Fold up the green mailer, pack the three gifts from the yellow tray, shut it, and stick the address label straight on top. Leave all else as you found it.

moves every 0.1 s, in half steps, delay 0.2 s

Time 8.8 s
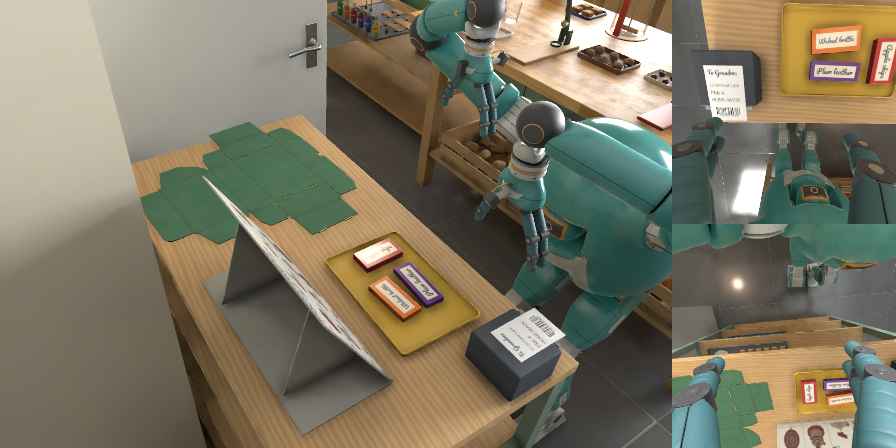C541 R574662527500600500549500413126t500425646i512574647m488574647e558640589 L579676439501600501451500587126t500575645i512426647m488426647e641639403

hold
R500496500e505492504 L500494500
R501484502e510480506 L501482502e489506493
R504468502e510466506 L503468501e482504490
R503456501498500501500e508458502 L502458499498500501500e483492494
R502446499e506454499 L501446502e487478501
R501446502e507452496 L501444502e489474504
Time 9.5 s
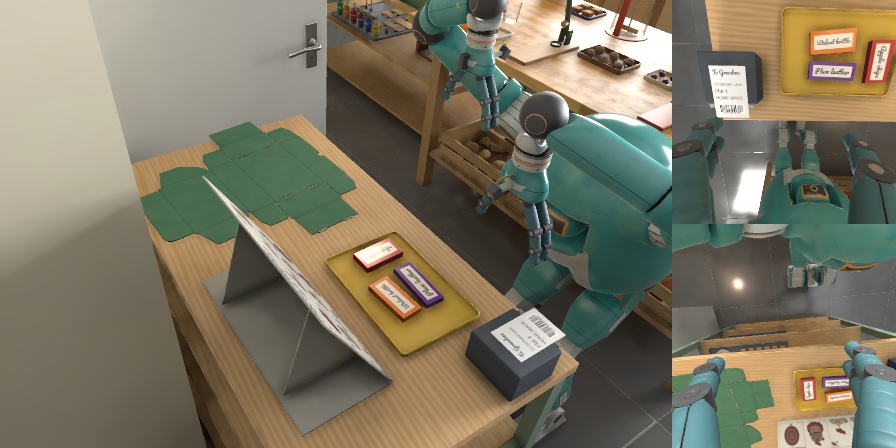C541 R575656528500600500549500413126t500425646i512574647m488574647e560636590 L579670439500600501451500587126t500575645i512426647m488426647e639639402

R501452502501500502500e507454500 L501450502e496470505
R503458501e505458501 L501458502500500500500e499468503
R503456501e505458501 L502454499e500466504
R500456500e506458503 L500456500e501464506
R500458500498500501500e506458503 L501458502498500501500e504462507
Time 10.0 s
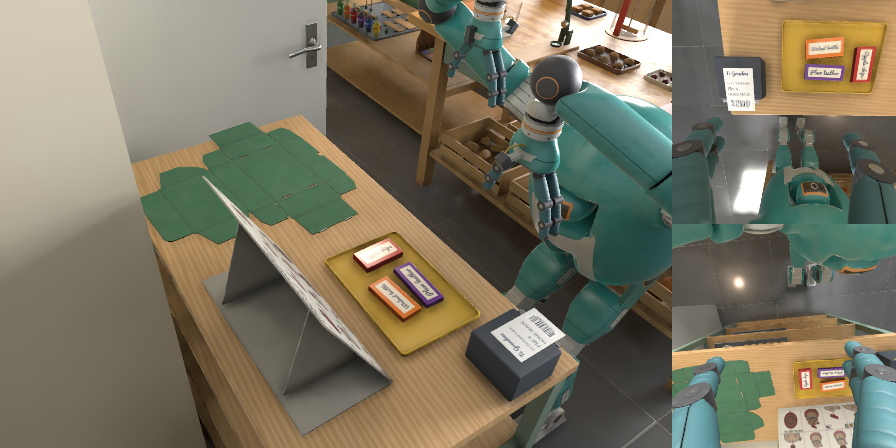C541 R575643528498600499549500413126t500425646i512574647m488574647e562624590 L580656439499600500451500587126t500575645i512426647m488426647e637632403

R500458500e508458505 L500458500e505462509
R500460500500500500500e509456504 L500458500e506462510
R497466499e509458504 L499468498502500499500e507466512
R495478496501500497500e511462507 L496480498e507474512
R492494495501500497500 L494500497501500497500
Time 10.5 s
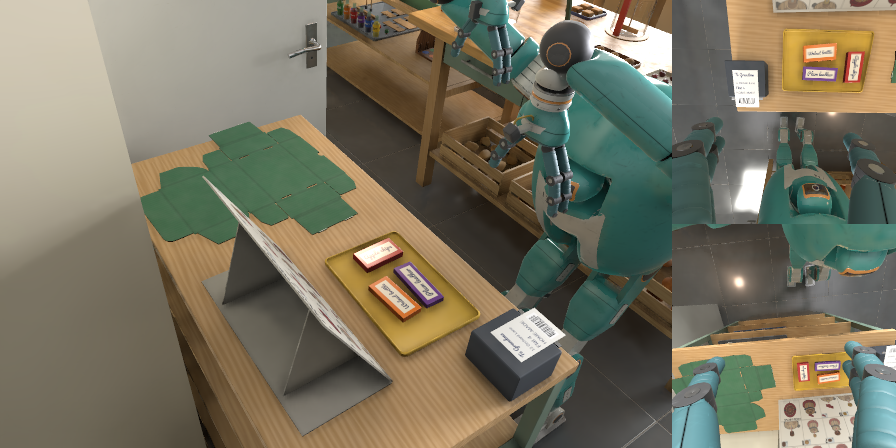C541 R575631528498600499549500413126t500425646i512574647m488574647e564612591 L580644439499600499451500587126t500575645i512426647m488426647e637621406

R494504497 L494510497501500497500
R495508499502500499500
hold
hold
hold
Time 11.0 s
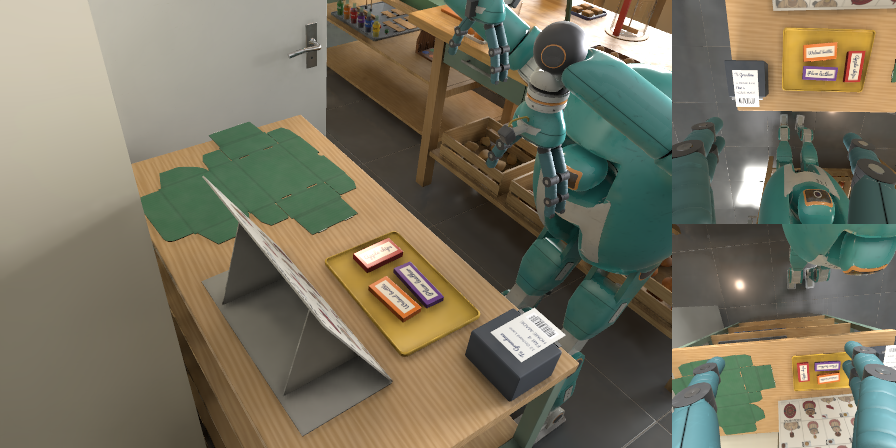C541 R574630527500600500549500413126t500425646i512574647m488574647e565608591 L579644438501600501451500587126t500575645i512426647m488426647e637619407

hold
R498500497498502501500
R496500493495506503500
R492502491491510505500
R487502487488512507500
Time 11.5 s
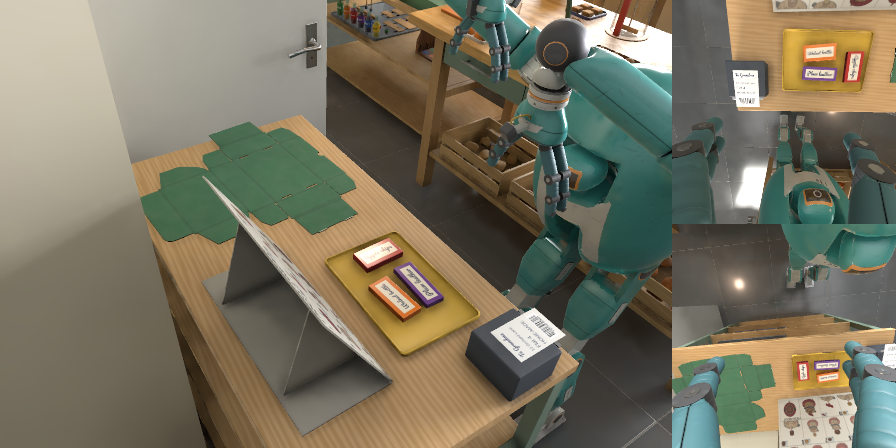C541 R574630527499600499548500412126t500425646i512574647m488574647e565607591 L579644439501600500451500587126t500575645i512426647m488426647e638619407

R483502482486514508500e508498514
R480502477483518510500e512494516
R477502472478520513500e510498517
R470498469473522513500e509500520
R465498467471522514500e509504523
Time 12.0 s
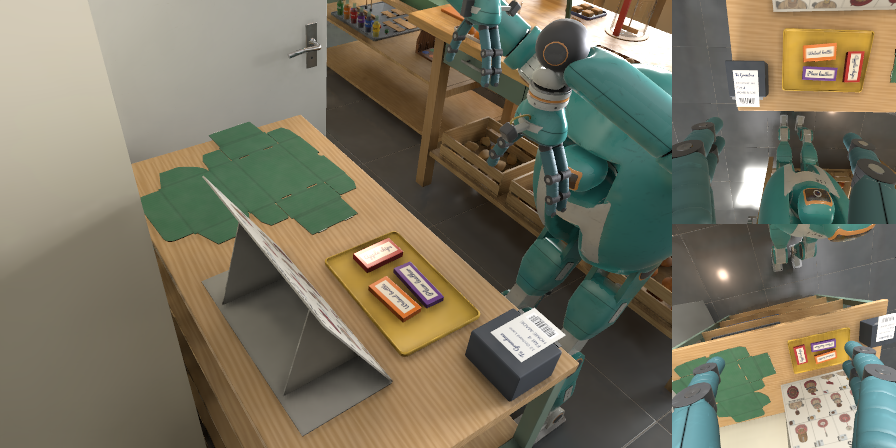C541 R569631521491599487536491407126t500425646i512574647m488574647e566607594 L579644439501600500451500587126t500575645i512426647m488426647e638619407

R462490467466522518500e512502525
R457488467463524517500e512506528
R456480465460522519500e515504530
R454474465457520518500e515506530
R455466466454518520500e514510531
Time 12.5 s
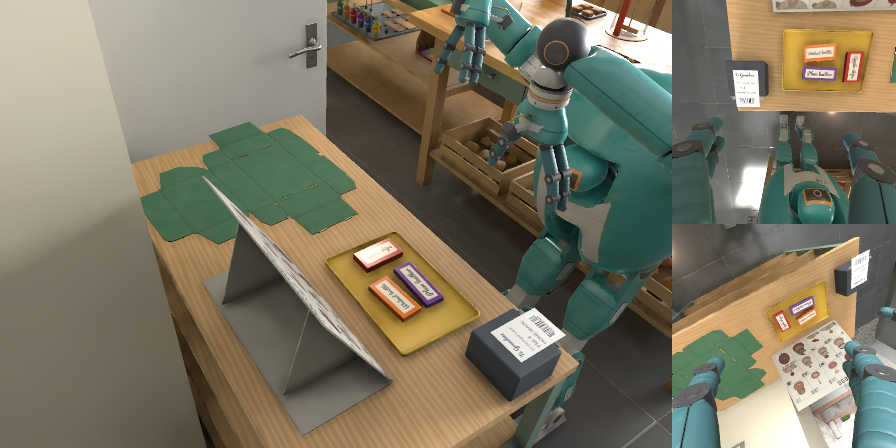C541 R558628512471588462519466408126t500425646i512574647m488574647e569608600 L579644439500600500451500587126t500575645i512426647m488426647e638619407

R458460469451514519500e516512535
R467454471449510520500e521510539
R474448476449506520500e519514536
R485442479448500519500e517518537
R498442480448492519500e517522537
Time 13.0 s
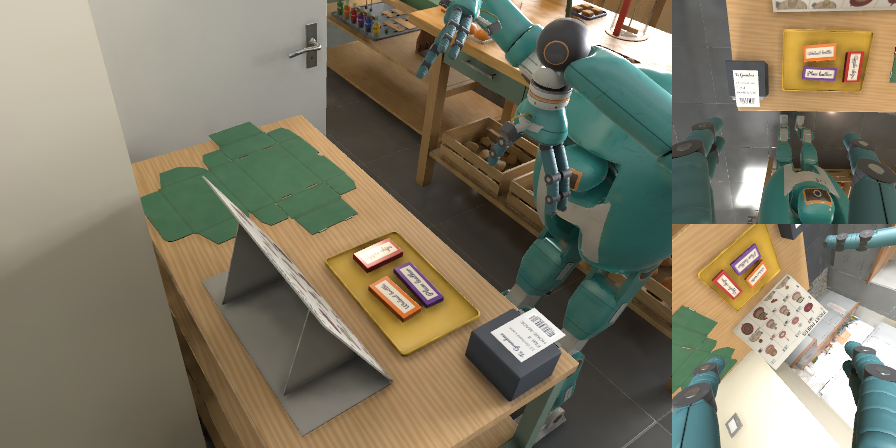C541 R547617502451557434516432429126t500425646i512574647m488574647e573610609 L579644439500600500451500587126t500575645i512426647m488426647e638619407

R514440485448486519500e520522537
R531444489450478518500e520526537
R547448493455472517500e519528536
R562458496459466517500e517530532
R578468498466460518500e514530529
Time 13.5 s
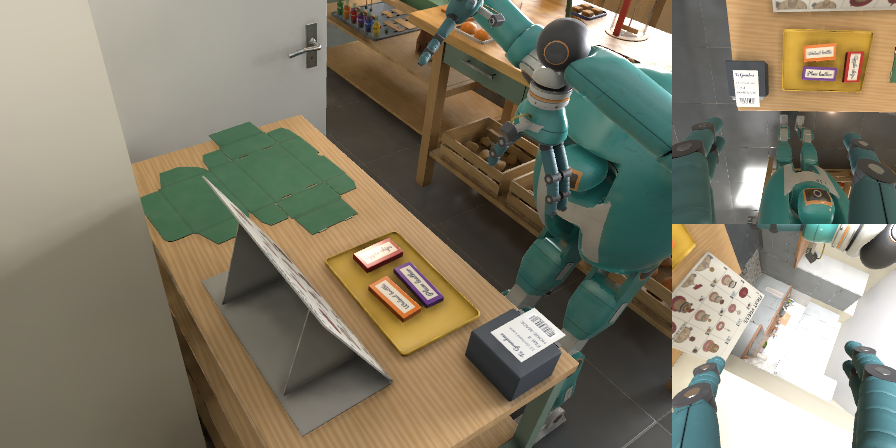C541 R550601497455512412535411470126t500425646i512574647m488574647e578616618 L579643439500600500451500587126t500575645i512426647m488426647e638618407

R587480498475454529500e510526522
R587496493487454545500
R579516484497456567500
R569532476502460587500
R556546474506466596500
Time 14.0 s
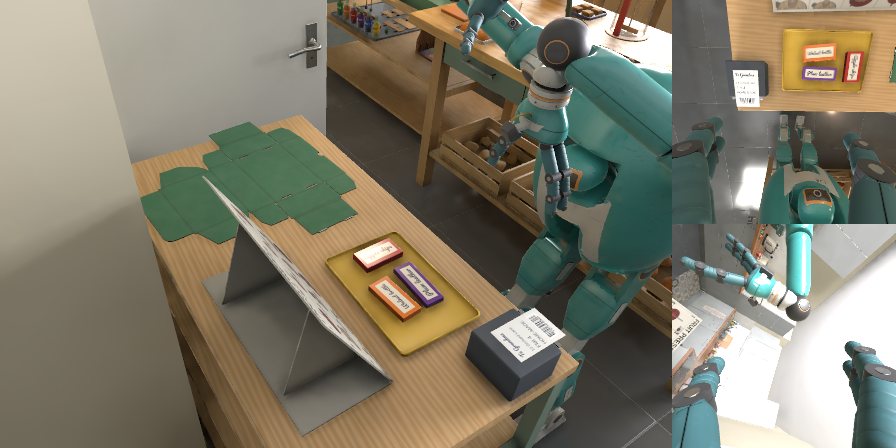C541 R572595496493483402564424509126t500425646i512574647m488574647e581622625 L579643439500600500451500587126t500575645i512426647m488426647e638618407

R545556478506468596500
R539564487506466589500
R529572494508466581500e478492474
R520578502512466576500e479494475
R510586508515466573500e481494476
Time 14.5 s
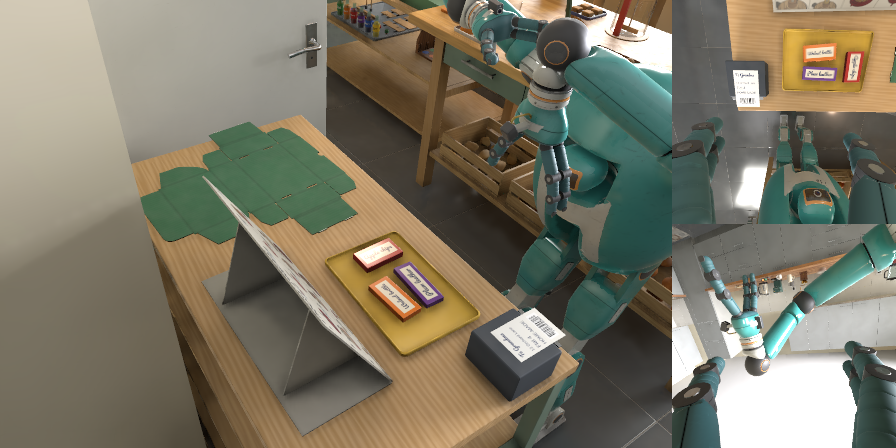C541 R587609490534501406594496534126t500425646i512574647m488574647e577618619 L579644439500600500451500587126t500575645i512426647m488426647e638618407

R501590513515466570500e481494476
R487596517518468566500e480500477
R475592521520468562500
R465594527523470559500
R457586530522472554500
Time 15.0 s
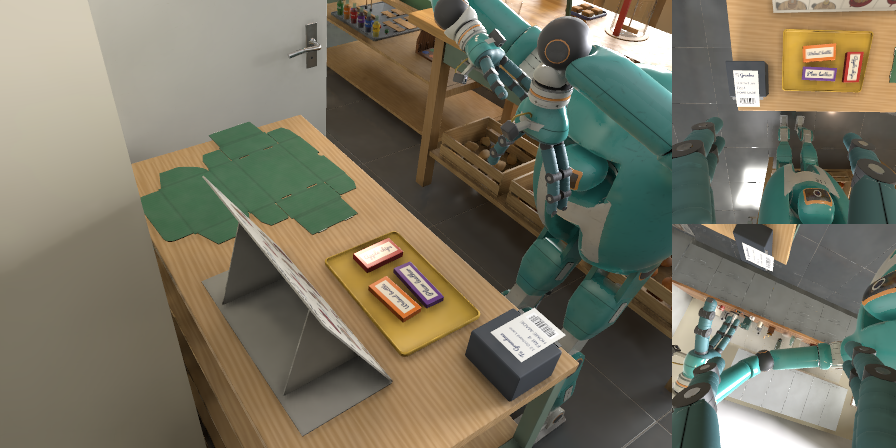C541 R587634494547542422564544563126t500425646i512574647m488574647e571618613 L579643439500600500451500587126t500575645i512426647m488426647e638618407

R452580533525472550500e484500481
R446572534526474548500e482506481
R444564535525478543500e484506481
R441556534525480539500e486504485
R443548533523482535500e486506485
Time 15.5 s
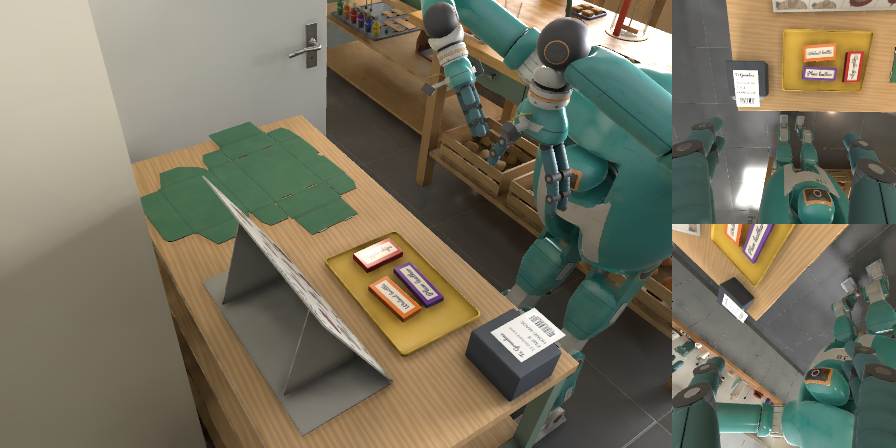C541 R574657503535577447521549585126t500425646i512574647m488574647e567618607 L579644439500600500451500587126t500575645i512426647m488426647e638619407

R447540531523484531500
R451536531521486527500
R453526527520488526500
R457522525518490522500e490506487
R464516521515492517500
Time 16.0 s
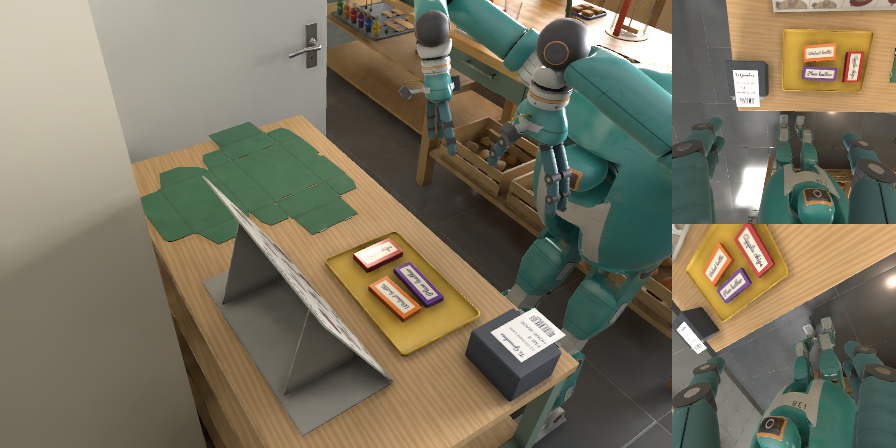C541 R559670512516594469495532595126t500425646i512574647m488574647e564619603 L579644439500600500451500587126t500575645i512426647m488426647e638619407

R471514517513494513500
R478508513511496510500
R484506509507496508500
R490504506505498504500
hold
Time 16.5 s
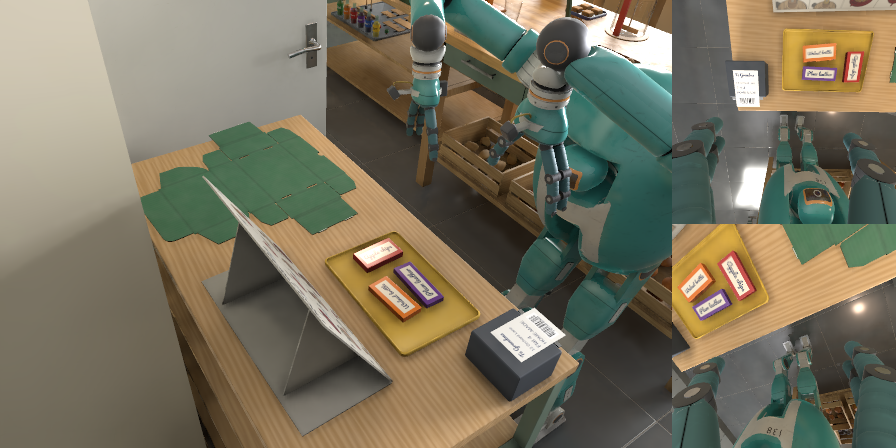C541 R550673517505598481485519597126t500425646i512574647m488574647e562620601 L579643439500600500451500587126t500575645i512426647m488426647e638618407

R498500501501500502500
R500500500
hold
hold
B500499500
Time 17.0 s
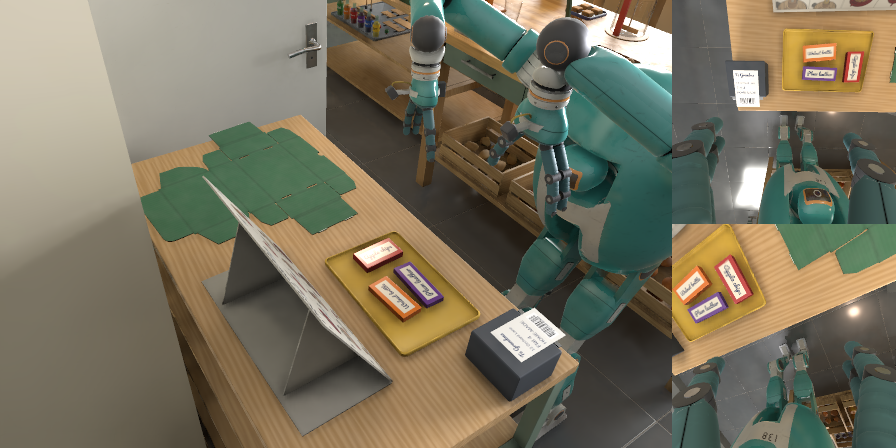C541 R549674518503599483484517597126t500425646i512574647m488574647e562620601 L579643439500600500451500587126t500575645i512426647m488426647e638619407

B501496500
B502492500
B502489500
B503485500
B504482499
B505479499
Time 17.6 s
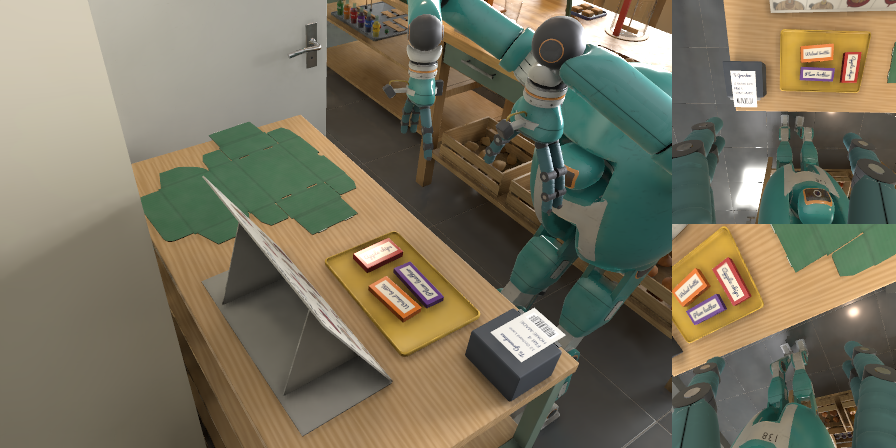C541 R547674520503599483484517597126t500425646i512574647m488574647e560620603 L577644441500600500451500587126t500575645i512426647m488426647e636619409

B505476499
B505473500
B506471500
B507469499
B507467499
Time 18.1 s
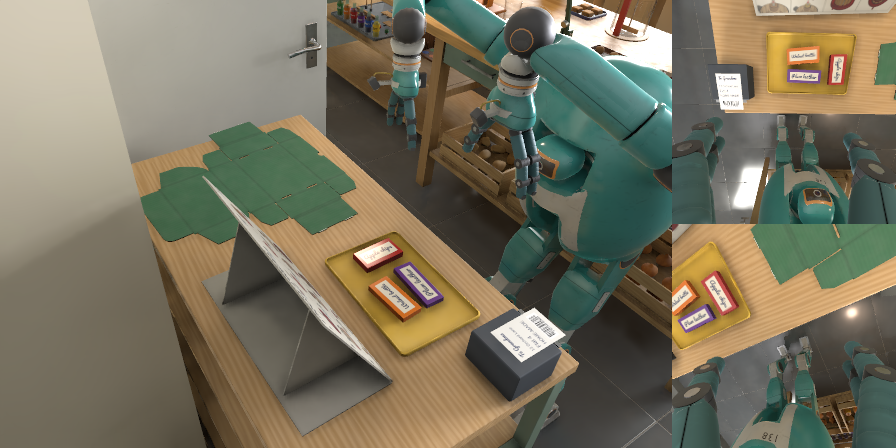C541 R540674528503599483484517597126t500425646i512574647m488574647e552620612 L570644449500600500451500587126t500575645i512426647m488426647e627619419

B507465499
B508463500
B508462499
B508461499
B508461499
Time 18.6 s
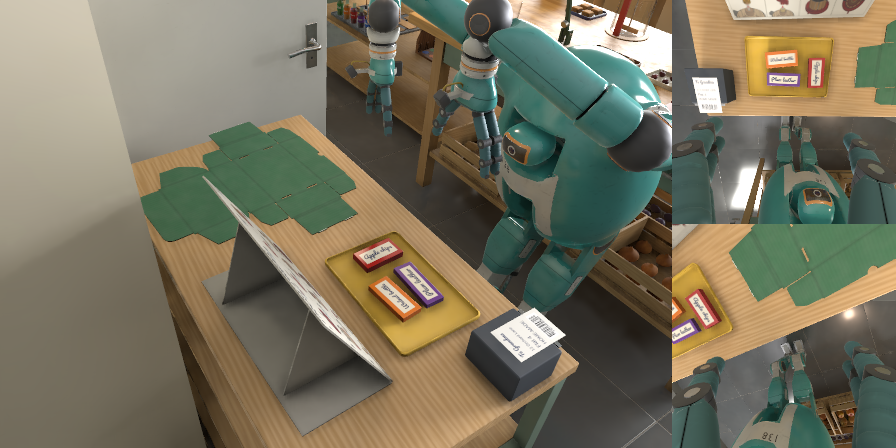C541 R527674544503599483484517597126t500425646i512574647m488574647e540620627 L556643465500600500452500587126t500575645i512426647m488426647e615619433

B508461500
B508462499
B508462499
B508463499
B508464500
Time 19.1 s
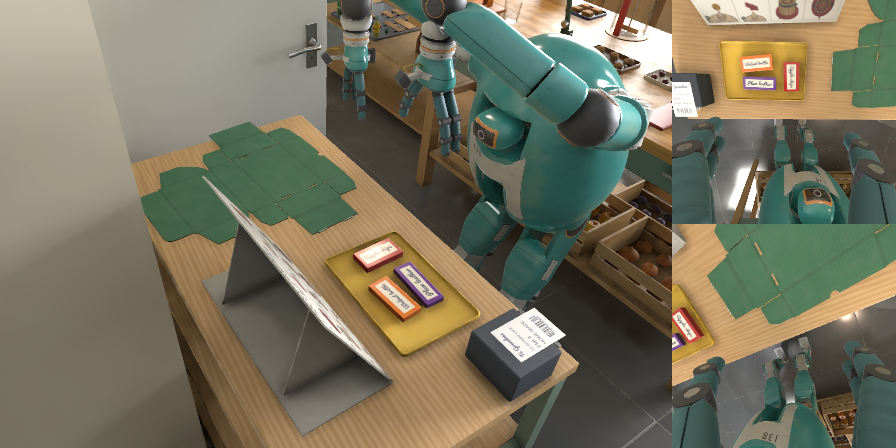C541 R512674561503599483485517597126t500425646i512574647m488574647e526620643 L542643481500600500452500588126t500575645i512426647m488426647e600619449

B507466499
B507468499
B506470499
B506472500
B505475500
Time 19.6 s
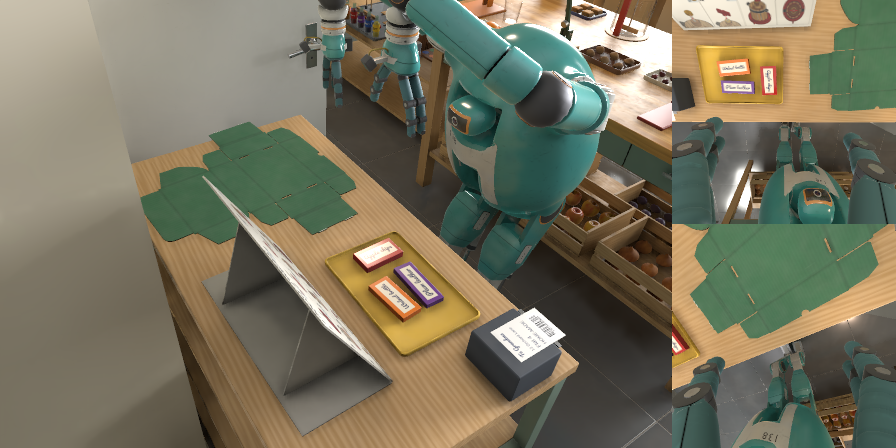C541 R500674576503598483485517597126t500425646i512574647m488574647e513620658 L529644496500600500452500588126t500575645i512426647m488426647e587619464

B505478500
B504481499
B503484499
B503487500
B502491500
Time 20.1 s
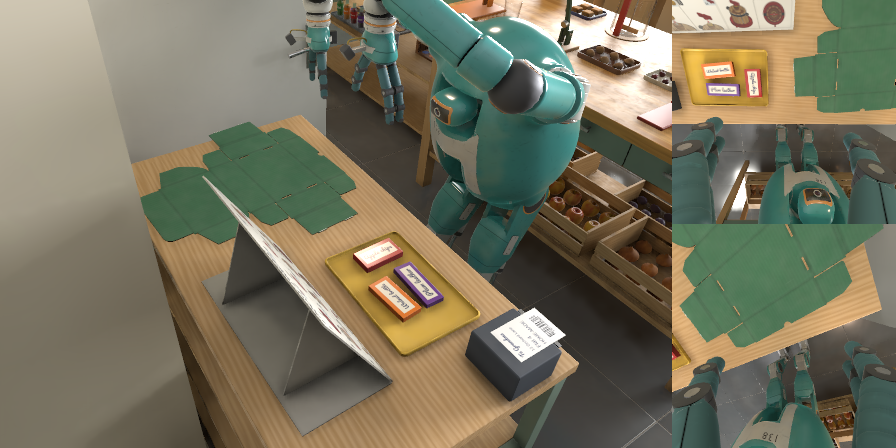C541 R491674587503598483485517597126t500425646i512574647m488574647e505620669 L520643507500600500452500588126t500575645i512426647m488426647e578618475

B501495500
hold
hold
hold
hold
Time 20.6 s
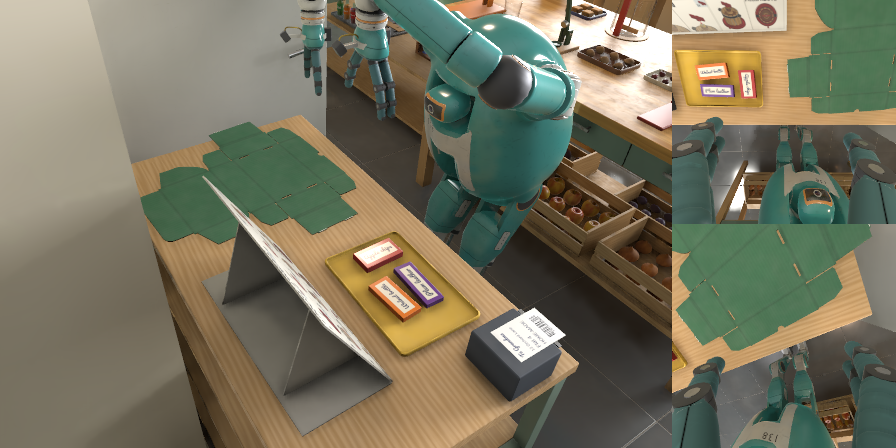C541 R488674590503598483485517597126t500425646i512574647m488574647e502620672 L517644510501600500452500588126t500575645i512426647m488426647e575619478

hold
hold
hold
hold
hold
hold
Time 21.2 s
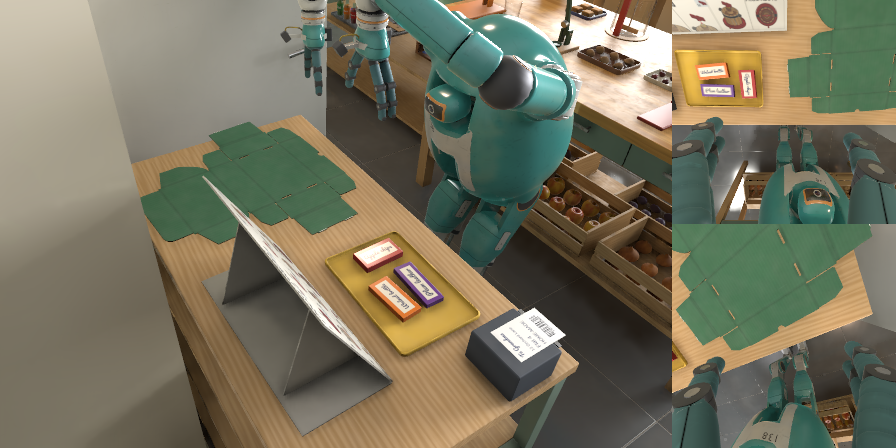C541 R488674590502599483485517597126t500425646i512574647m488574647e502620672 L517644510500600500452500588126t500575645i512426647m488426647e575619478

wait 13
R500522496498516501500t500505500i500495500m500495500 L484516512503498501500t500495500i500505500m500505500e499494505
R499548491497536502500t500512500i500488500m500488500 L466534525505498504500t500488500i500512500m500512500e495486512
R499570487496552500500 L450550537509498507500t500488500i500512500m500512500e493486516
R499580482494562501500t500510499i500489499m500489499 L441558542511496507500t500490500i500511500m500511500e481500518
R500588479493566504500t500507500i500489500m500489500 L438564544511494507500t500493500i500511500m500511500e467518519
R501596481493564504500t500506500i500489500m500489500 L436568545511494507500t500494500i500511500m500511500
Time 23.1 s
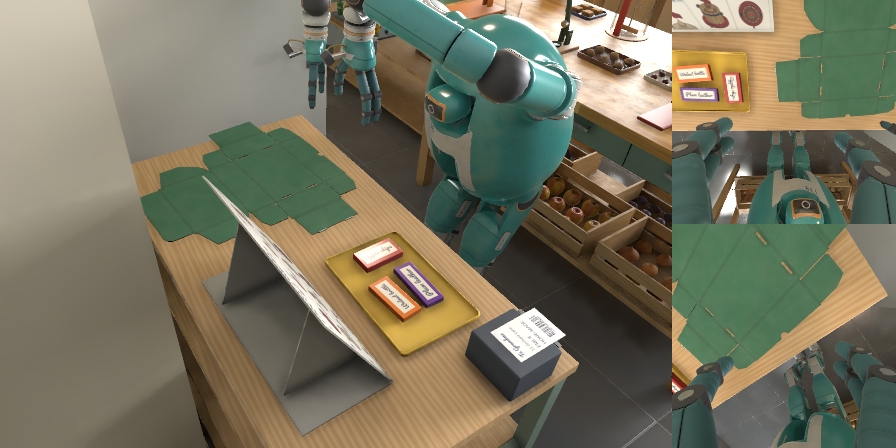C541 R488685587497598481514520597109t500436646i512562647m488562647e501621672 L509652516497600505451494587109t500564646i512438647m488438647e574616480

R501600486495552503500t500506500i500488500m500488500 L436566545510496508500t500494500i500511500m500511500
R499598491497536502500t500506500i500489499m500489499 L436562545510496508500t500494499i500511499m500511499
R500586496497520499500t500507499i500488494m500488494e479528473 L438564544511496507500t500493500i500511495m500511495
R500568500t500508500i500488489m500488489 L438566544511496507500t500492499i500512490m500512490
R500538500t500509499i500487485m500487485 L438566544510496508500t500492500i500513485m500513485
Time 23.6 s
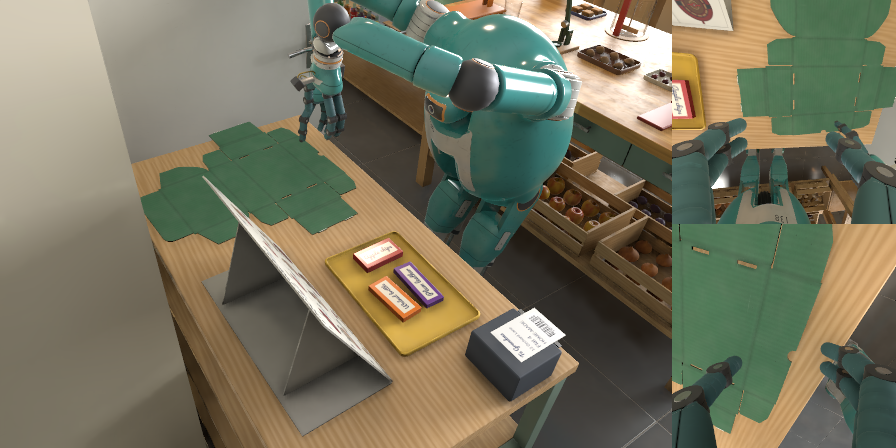C541 R487711583486597481555524580084t500445646i512546646m488546646e495628665 L491669528491599514447483583084t500554646i512453646m488453646e564624486

Rt500509496i500490489m500490489 L437566546511494510500t500491496i500511488m500511488
Rt500509493i500496494m500496494 L437564546512494509500t500491493i500504493m500504493
Rt500509489i500498498m500498498 L439566545511496507500t500491490i500502498m500502498
Rt500512489 L439568543510496508500t500488487i500501499m500501499
Rt500511497i500495498m500495498 L443570541510496508500t500488495i500505498m500505498
